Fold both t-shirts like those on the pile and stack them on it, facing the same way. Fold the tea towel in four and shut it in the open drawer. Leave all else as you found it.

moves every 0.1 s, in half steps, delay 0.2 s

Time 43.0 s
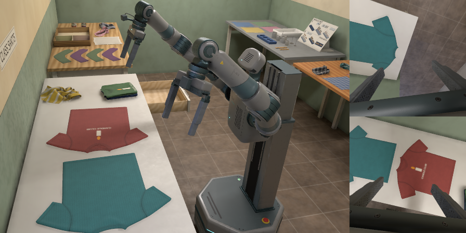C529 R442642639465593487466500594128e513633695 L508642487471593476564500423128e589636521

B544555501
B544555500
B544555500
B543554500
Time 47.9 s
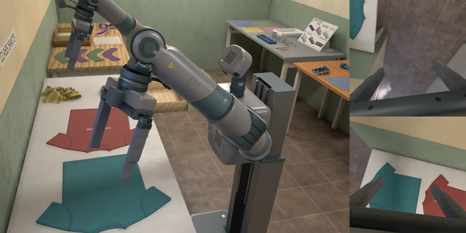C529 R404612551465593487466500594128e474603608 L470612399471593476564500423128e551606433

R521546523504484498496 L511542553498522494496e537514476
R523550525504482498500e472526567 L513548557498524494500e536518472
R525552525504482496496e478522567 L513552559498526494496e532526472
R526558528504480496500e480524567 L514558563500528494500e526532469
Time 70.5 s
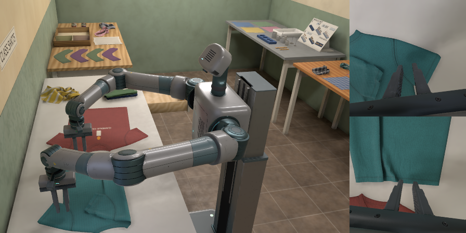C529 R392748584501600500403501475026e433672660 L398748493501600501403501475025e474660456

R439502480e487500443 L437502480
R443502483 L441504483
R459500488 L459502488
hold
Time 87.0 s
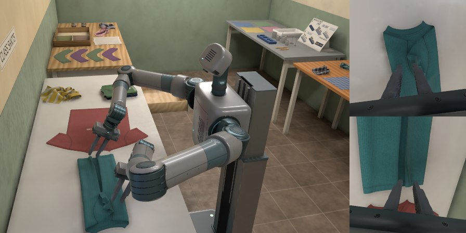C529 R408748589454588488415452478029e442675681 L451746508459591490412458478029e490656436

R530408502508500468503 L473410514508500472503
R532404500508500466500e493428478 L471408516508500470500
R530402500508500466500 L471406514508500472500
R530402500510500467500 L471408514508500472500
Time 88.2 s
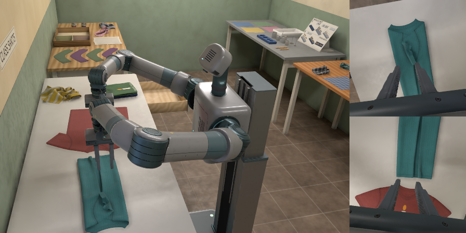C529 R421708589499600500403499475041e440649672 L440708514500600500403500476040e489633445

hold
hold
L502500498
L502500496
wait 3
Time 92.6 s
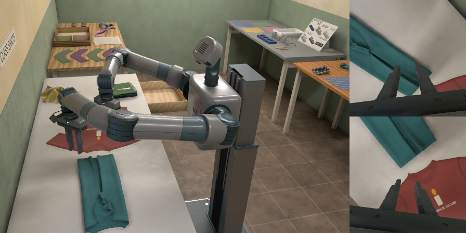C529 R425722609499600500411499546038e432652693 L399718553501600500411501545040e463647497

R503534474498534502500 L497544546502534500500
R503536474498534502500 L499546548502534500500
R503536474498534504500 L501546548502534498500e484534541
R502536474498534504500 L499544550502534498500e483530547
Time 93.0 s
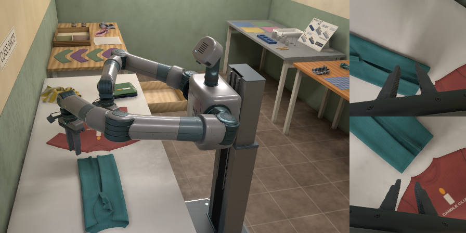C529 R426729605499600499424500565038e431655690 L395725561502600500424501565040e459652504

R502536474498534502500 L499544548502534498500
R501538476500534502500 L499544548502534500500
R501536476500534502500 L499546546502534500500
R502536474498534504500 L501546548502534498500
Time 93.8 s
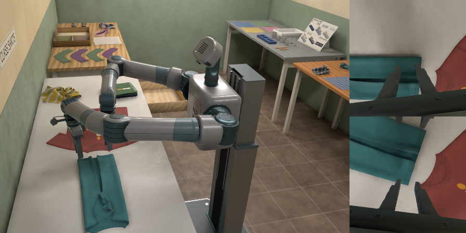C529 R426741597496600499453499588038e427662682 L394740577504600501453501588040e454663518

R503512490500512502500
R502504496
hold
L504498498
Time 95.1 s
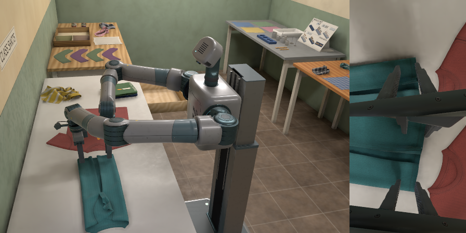C529 R426752594497600499467500594038e426667677 L395752582503600500467501594040e453670523

L504506496500500502497
L504500498500500502509
hold
L502498500500500500500
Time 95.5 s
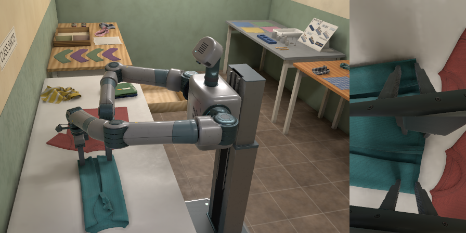C529 R426755593498600499467500594038e425670677 L395755582502600500466500594037e453672522

hold
hold
hold
hold
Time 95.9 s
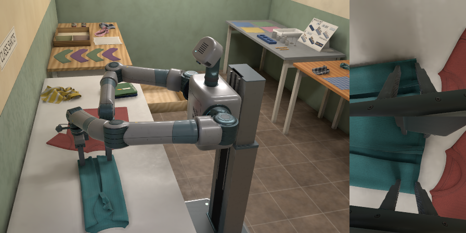C529 R426755593498600499467500594038e425670677 L395755582502600500466500594039e453672522

hold
L502496498
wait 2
R502500498 L504498498
R502502498 L504502498
R502504498 L504504498
R502506500 L502506498
R502506500 L502506498
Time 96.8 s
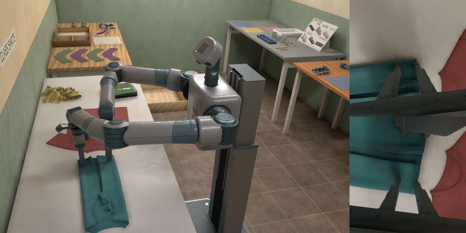C529 R426755593498600499467500594038e425670677 L395755582502600500466500594039e453672522

R502506500 L502508498
hold
R502504498
hold
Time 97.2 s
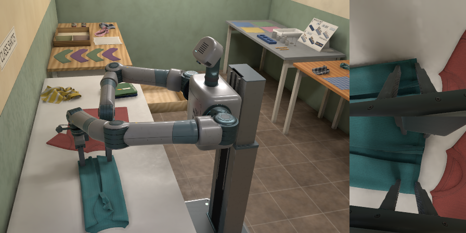C529 R426756593498600499467500594038e425670677 L395756582502600500466500594039e453673522

hold
R502504498500500500496 L502504498500500500494
L502504496
R504504496500500500495 L504504494500500500496
R504504494
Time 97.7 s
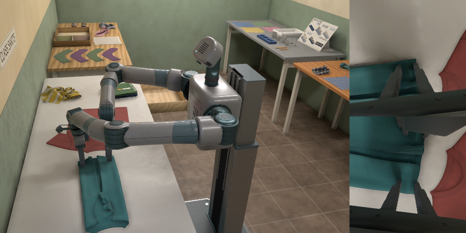C529 R426756593498600499467500594034e425671676 L395756582502600500466500594033e453673522

R504504494500500500495 L504504494500500500496
R504502494 L504504492
R504504494500500500496 L504506492500500500495
R504504492 L504504492
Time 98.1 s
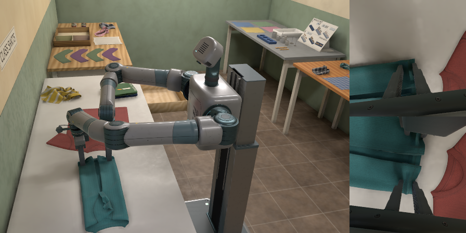C529 R426756593498600499467500594025e425671676 L395756581501600501466500594025e453673521

R504504494500500500495 L504504494498500498496
R504502494 L504504492
R504504494500500498496 L504506494500500500495
R504504492 L504506492500500500500
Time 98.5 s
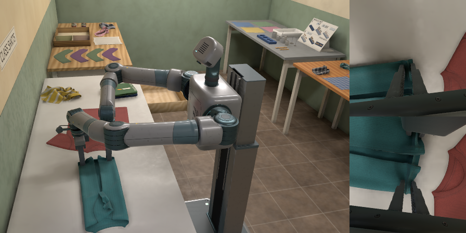C529 R426756592498600499467500594016e425671675 L396756581501600501466500594017e453673520

R504504492500500500496 L504506492500500500496
R504504492 L504504492
R504504494500500500497 L504504492500500500497
R504502494 L504504492
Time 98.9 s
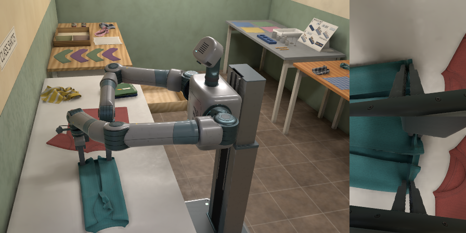C529 R427756591498600499467500594009e425671674 L396756580501600501467500594009e454673520

R504504494 L504506492
R504504492 L504506492
L504504492
R504502494
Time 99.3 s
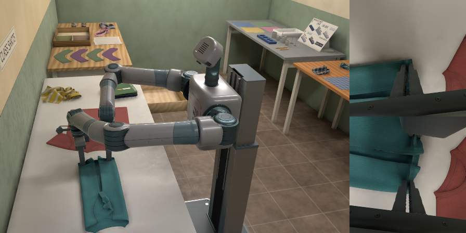C529 R427756590498600500467500595007e425671674 L396756579501600501467500594007e454673519

hold
L502506496
R504504498
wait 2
R504488492 L505490490498500498500
R507472486 L505474484
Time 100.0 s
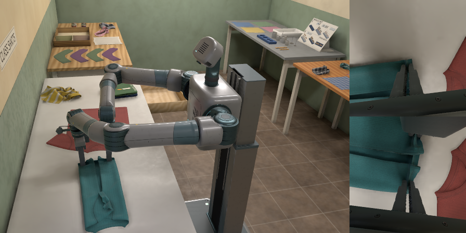C529 R427756590498600499467500594007e425671673 L396756579501600501467500594007e454673518

R509456480500498502500 L507458480500500498500
R511448479 L509450480500500498500
R511448479 L509446482500500498500
R509448478500500502500 L509448480500500498500
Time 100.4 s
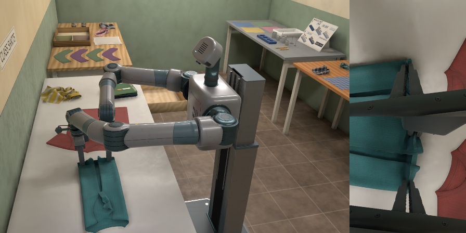C529 R427752588498600499467500594007e424669672 L396753577502600500467501594007e454671516

R510448473502500502500 L510448473502500498500
R514448463504500502500 L512450463504500498500e512474459
R517448455506502504500 L515446455506500498500e515472451
R517448451506502504500 L517446453508502500500e517472445
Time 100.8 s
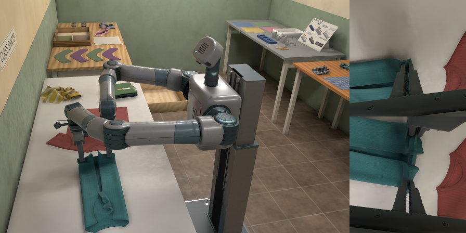C529 R429744585497600499467500594007e424664669 L398744574503600500467501594007e455667513

R517448451506502504500 L517446453508502500500
R517448451506502502500 L517446455508502500500
R517448453508502502500 L515448455508500500500
R517448453e508458430 L515448455508500500500
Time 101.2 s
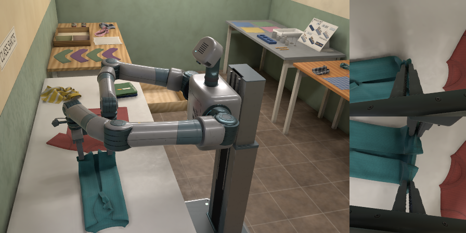C529 R431735577495600503467496594007e424658659 L400736566503600504467497594007e458661503

R517448453506500502500e510460434 L517448453508502500500
R517450455506500504500 L517450455506502500500
R512464469 L512464469
R507478482 L507480484502500500500
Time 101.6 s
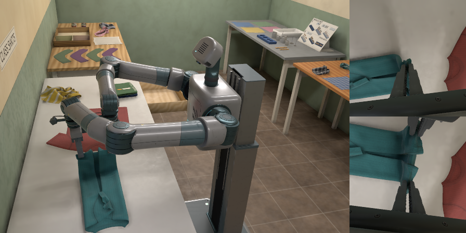C529 R433727569494600507468492594007e425651648 L402727559503600509468492594007e462658494

hold
hold
hold
hold
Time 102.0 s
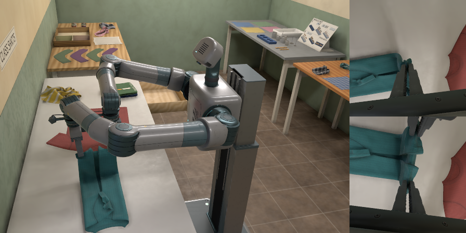C529 R435722565492599508468490594007e426648643 L403723554503599511468491594007e464656490

hold
L502498502
hold
L502498504
hold
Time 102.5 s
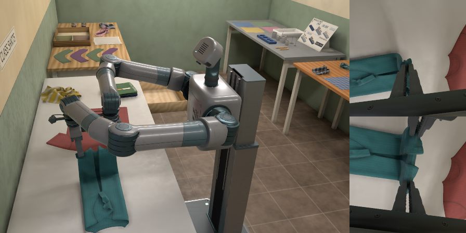C529 R435722565492599508468490594007e426647643 L403723554503599511468491594007e464656490

hold
hold
L502498500 B500501500
B499508500
B498520500
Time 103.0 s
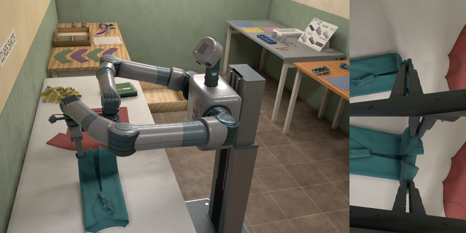C529 R435722565492599508468490594007e426648643 L403723555503599511468491594007e464656490

R504498496502500500500 B496535500
B495547500
B494555500
L502498498502500500500 B493558500
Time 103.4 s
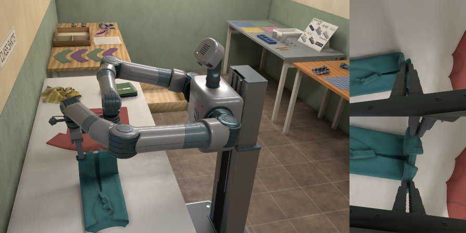C529 R437723559493599508468490594007e429648635 L406723549503599510468492594007e467656482

L502498504 B493558500
B494553500
B495545500
B496533500
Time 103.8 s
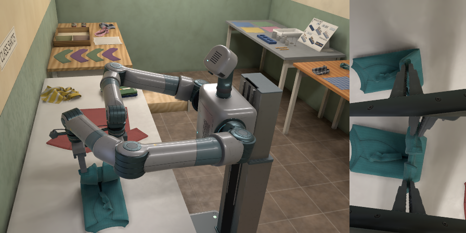C529 R447722534492599509468489594007e437647612 L415723524503599511468490594007e476656459

B498520500
L500498508
hold
hold
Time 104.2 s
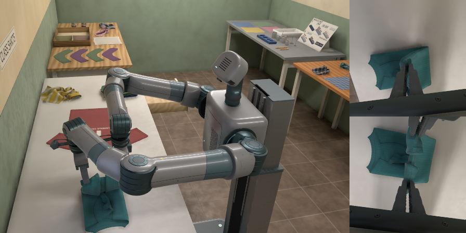C529 R452722519492599509468489594007e443648597 L421723509503599512468490594007e481656445

hold
hold
hold
hold
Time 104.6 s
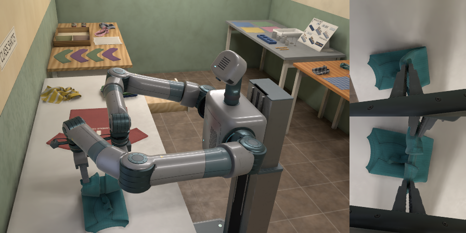C529 R451723521493599508468490594007e443648598 L420723511503599511468491594007e481656445

hold
R505514488506500502500 L507514488506500502500
R510532473512502503500 L509530475512500505500
R512546459516502505500 L512544461516500505500
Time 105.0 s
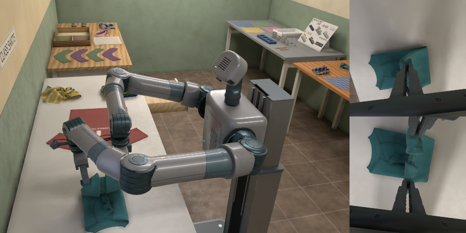C529 R452723520492599509468489594007e443648597 L420723510503599511468490594007e481656445

R515548453518502505500 L513548457518502505500
R513548455518502507500 L514548459518502505500
R515548457516502507500 L514548461518502505500
R515548457516502507500 L514548461518500505500
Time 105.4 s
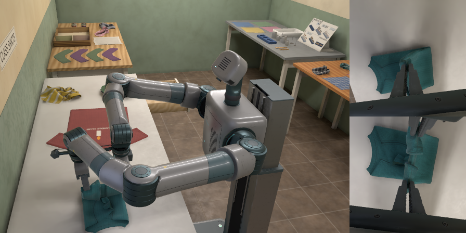C529 R453729514491598516470482593007e444650586 L422729504501598518469483593007e485662436

R515548457516502505500 L514548461518500505500e539546446
R512544459516502505500 L512544463518500505500
R512542461516502505500 L512540465518502505500
R512538465518502507500 L512538467518502507500
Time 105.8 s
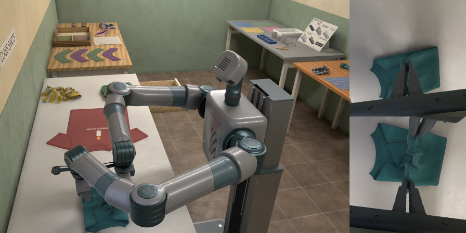C529 R455737507488596526472471591007e448655571 L424737498498596528470472591007e492671426

R512538465518502507500 L512538467518502507500
R512536465516502507500 L512538465518502505500
R512536467516502505500 L512534467516502505500
R507524476510502505500 L507524478512500503500
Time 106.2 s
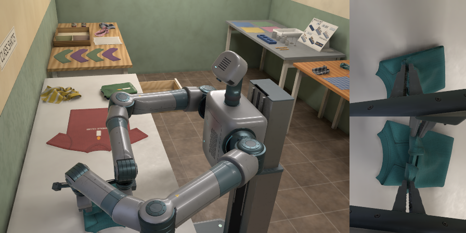C529 R457744500486592536474461588007e453660557 L425744492495592538472462588007e499678418

hold
hold
hold
hold
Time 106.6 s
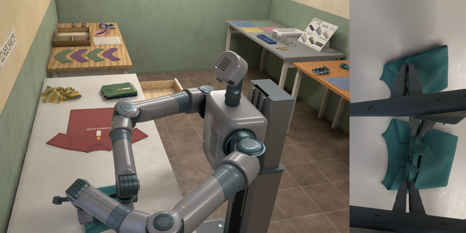C529 R458749495484589543476455586007e458665548 L427749487494589545473455585006e504683413

L502498500
R502498500500500500505 L502498500500500500505
R502496500498500500500 L502498500498500500500
R502496498496500498507 L502496498496500500500
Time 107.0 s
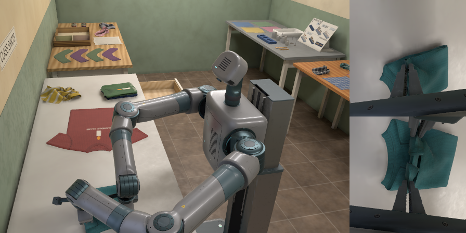C529 R458749495484589543476455586007e458665548 L427749487494589545473455585006e504683413

R502496498 L502496496494500500500
R504496496494500498506e498496504 L504496496494500500508
R504496496494500500500 L504496496494500500500
R504496494494500500500 L504496494494502500500
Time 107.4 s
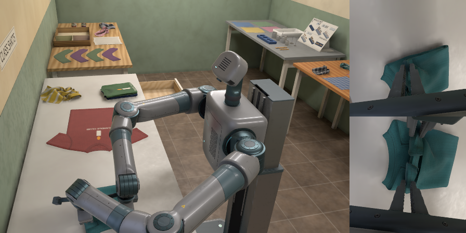C529 R458749495484590541475456586014e458665548 L427749486494590544473456586012e504683413

R505496488490500497500 L507496488488502497500
R507496478484500495500 L509496478482500495500
R510496473478498495500 L510494473478500495500
R512496471476498495503 L510494471476500495504
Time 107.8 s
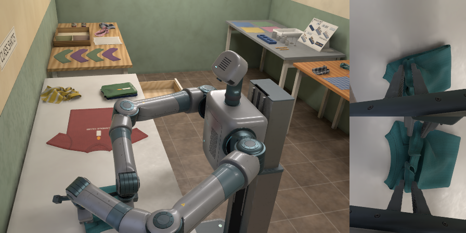C529 R459749493485591538475459588020e457664549 L427749485495591540473460588020e503681414

R512496469476500495500 L512494471476500495500
R512496469476500493503 L512496469476500495500e487470511
R510494469476500493500 L510494467476502495500
R510490471476500495505 L510492469476502495506
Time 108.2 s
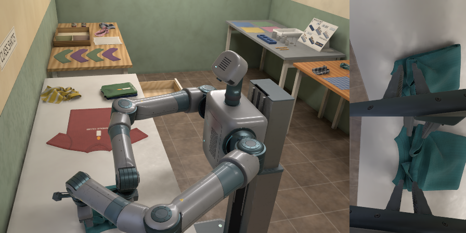C529 R460748488488596526473471592023e455664552 L429749480498596529472472592024e502677415

R505470488476500495500 L505470488476500493500
R500444508474498495506 L495442510476500495505
R492422528474498495500 L490420529476500495500
R490416539476500493500 L486414539476500495500
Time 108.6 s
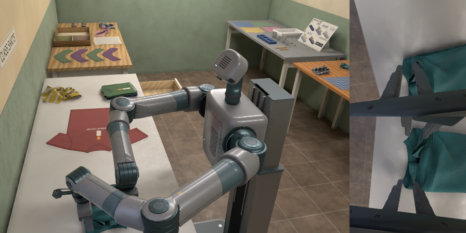C529 R462747483491599514473485595029e453664556 L430747475501599516472485595030e500672417

R483436559480500493500e466474602 L483436557478500495500e443450577
R477464581484498495504 L478464577482500495505e439464591
R470486598488498495500 L474488595484498497500
R470494608488498495500 L470494604486498499500
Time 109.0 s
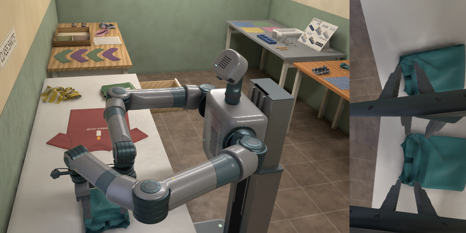C529 R460735489495600500472499596035e447658572 L428735480504600503472498596035e492663426

R469498612488498495500 L470498606488498499500
R469500612488496495504 L472498605488498499504
R470500610490496495500 L472498605488498499500
R470498610490498495500e500514638 L472498605488498499500e455498626
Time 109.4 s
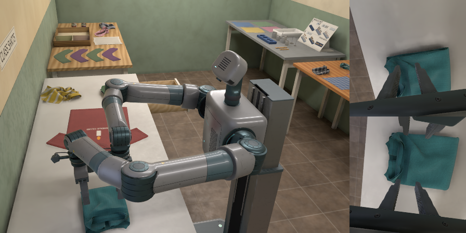C529 R455733505497600492471507595039e441658594 L423733496506600494471507595040e482660443

R470498610490498495500 L470498604488498499500e460500632
R472498607490498495500 L472498601488498499500e468498632
R479498579 L482496575e476504603
R489498543496498498503
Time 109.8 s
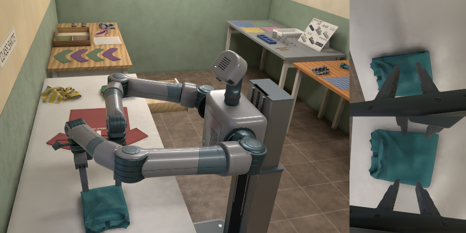C529 R449733524500599485469514594043e441661618 L417733514507599488470514594044e474659463

hold
R502500498
hold
hold
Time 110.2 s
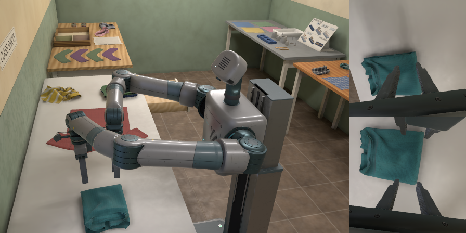C529 R446733534501598482469518593046e443662631 L415733524508598484469518594044e471659475

L502498502
hold
hold
hold
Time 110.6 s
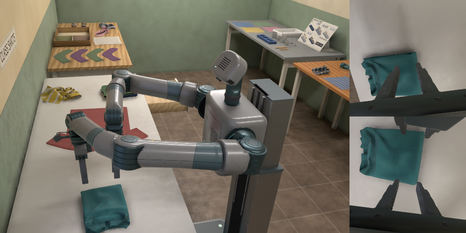C529 R446733534501598482468518593046e443662630 L415733523507598484469517594044e471659475

hold
hold
R504498498 L502498496
R504498496
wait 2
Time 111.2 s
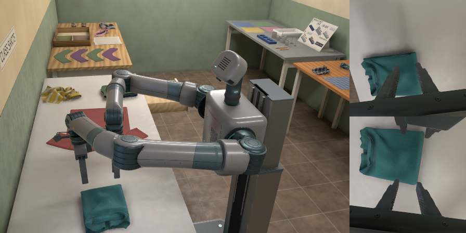C529 R446733534501598482468517593046e443662630 L415733523507598484469517594044e471659475

hold
hold
R502508500498500500500 L504510498496500500500
R500520502494500500500 L504522500492498500500
R500536504490498499500 L504536502488498499500
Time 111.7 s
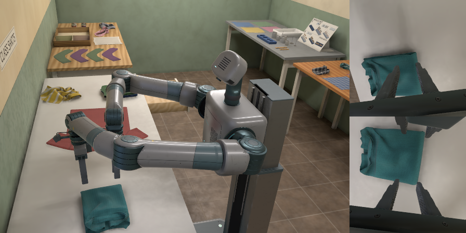C529 R446733534501598482468517593046e442662630 L415733523507598484469517594044e471659475

R500544506486498497500 L504544504486498499500
R500552506484496497500 L504552504484498499500
R500554506482498497500 L504556504482498499500
R500556506482498497500 L504554504482498501500
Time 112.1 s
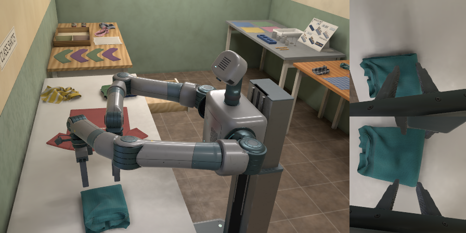C529 R446739534503597476468523592046e443667634 L415739523508597478469524592044e470662479

R500552506484498497500 L504552504482498501500
R500546504486496499500 L506546502484498501500
R500538504488498499500 L504536502488498499500
R502524502 L504522500492498500500
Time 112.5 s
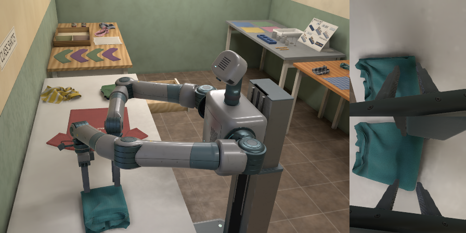C529 R446748535505595468467532589046e445676641 L415748524509595469468532589044e469668486

hold
L504502498
hold
hold
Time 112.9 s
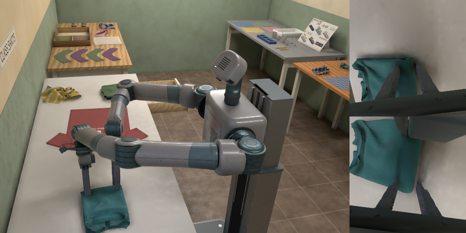C529 R445753536506593463466536587046e447681645 L415753525510593464467537587044e469672491

L502498498
hold
R502500498 L502500498
L502502496
L504504496
R502500498 L504504496
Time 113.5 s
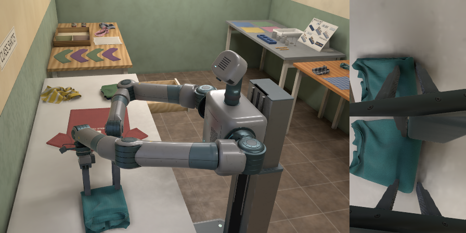C529 R445753536505593463467537587046e447681645 L415753525510593463467538586044e469672491

R502500498 L504504496
R502500498 L504504496
R502500498
R502500498500500500494 L502504496500500500496
R502500496
